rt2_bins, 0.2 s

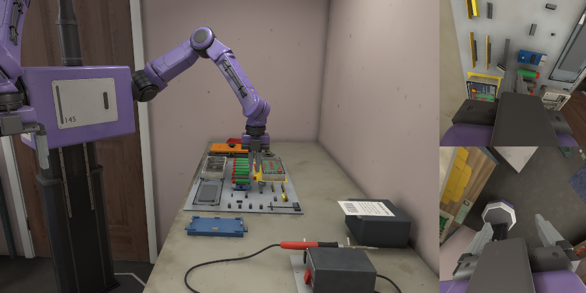R 415 -280 229, 0 0 -100, 0 -100 0, 94. L 502 401 74, -1 0 -100, -77 -64 1, 13. Base. Camera 1125 -410 439, -67 69 -27, 72 70 -1

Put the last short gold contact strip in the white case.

0 128 128 128 128 128 128 0 165 123 128 128 128 128 218 128 128 128
